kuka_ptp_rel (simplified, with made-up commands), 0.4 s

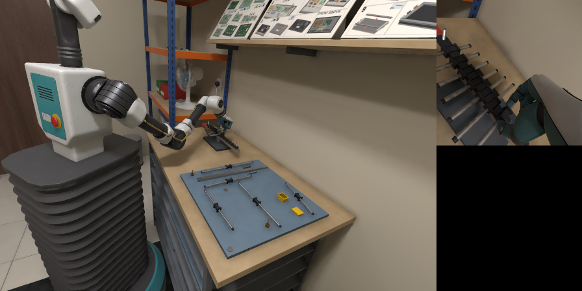R joints 47 3 76 -4 -84 11, 653 -277 92, -1 1 -100, 97 -24 -1, 16, tips 15 25 124, 15 67 125, 6 45 62, -10 43 56, -22 41 51. Torso joints 329. Base. Camera -410 -762 542, 82 39 -42, 46 -88 9

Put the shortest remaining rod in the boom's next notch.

PTP_REL {A1 -0.77, A2 -0.05, A3 -0.43, A4 -0.06, A5 1.19, A6 0.15}
GRIP(0.3)
